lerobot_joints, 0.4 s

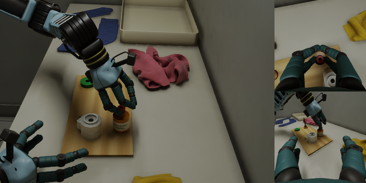R joints -25 22 11 130 -92 55 -151, 417 -151 111, 58 79 -20, 81 -59 0, 112, tips 19 -66 131, 19 66 131, -19 66 131, -19 -66 131. L joints 55 17 -59 98 -147 90 -41, 554 16 93, 50 -11 -86, -21 -98 -1, 0, tips 19 6 130, 19 -7 130, -19 -16 131, -19 16 131. Torso joints 649. Camera 561 -605 587, 3 81 -59, 100 0 4
{"right_j1.pos": -24.9, "right_j2.pos": 22.2, "right_j3.pos": 11.4, "right_j4.pos": 130.1, "right_j5.pos": -91.7, "right_j6.pos": 54.7, "right_j7.pos": -150.6, "right_grip.pos": 100, "right_thumb_x.pos": 18.6, "right_thumb_y.pos": -65.9, "right_thumb_z.pos": 131.1, "right_index_x.pos": 18.6, "right_index_y.pos": 65.8, "right_index_z.pos": 131.2, "right_middle_x.pos": -18.6, "right_middle_y.pos": 65.8, "right_middle_z.pos": 131.2, "right_ring_x.pos": -18.6, "right_ring_y.pos": -65.7, "right_ring_z.pos": 131.2, "left_j1.pos": 54.9, "left_j2.pos": 17.3, "left_j3.pos": -59.5, "left_j4.pos": 97.8, "left_j5.pos": -147.3, "left_j6.pos": 90.1, "left_j7.pos": -41.4, "left_grip.pos": 0, "left_thumb_x.pos": 18.6, "left_thumb_y.pos": 6.0, "left_thumb_z.pos": 130.1, "left_index_x.pos": 18.6, "left_index_y.pos": -7.4, "left_index_z.pos": 130.2, "left_middle_x.pos": -18.6, "left_middle_y.pos": -16.4, "left_middle_z.pos": 130.9, "left_ring_x.pos": -18.6, "left_ring_y.pos": 16.2, "left_ring_z.pos": 130.9, "t1.pos": 648.8}

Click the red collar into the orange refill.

{"right_j1.pos": -24.9, "right_j2.pos": 22.2, "right_j3.pos": 11.4, "right_j4.pos": 130.1, "right_j5.pos": -91.7, "right_j6.pos": 54.7, "right_j7.pos": -150.6, "right_grip.pos": 100, "right_thumb_x.pos": 18.6, "right_thumb_y.pos": -65.8, "right_thumb_z.pos": 131.2, "right_index_x.pos": 18.6, "right_index_y.pos": 65.7, "right_index_z.pos": 131.2, "right_middle_x.pos": -18.6, "right_middle_y.pos": 65.7, "right_middle_z.pos": 131.2, "right_ring_x.pos": -18.6, "right_ring_y.pos": -65.7, "right_ring_z.pos": 131.2, "left_j1.pos": 56.3, "left_j2.pos": 17.2, "left_j3.pos": -58.7, "left_j4.pos": 98.3, "left_j5.pos": -146.1, "left_j6.pos": 91.7, "left_j7.pos": -41.6, "left_grip.pos": 25, "left_thumb_x.pos": 18.6, "left_thumb_y.pos": 21.6, "left_thumb_z.pos": 131.4, "left_index_x.pos": 18.6, "left_index_y.pos": -22.0, "left_index_z.pos": 131.1, "left_middle_x.pos": -18.6, "left_middle_y.pos": -20.7, "left_middle_z.pos": 131.0, "left_ring_x.pos": -18.6, "left_ring_y.pos": 20.4, "left_ring_z.pos": 130.9, "t1.pos": 648.7}
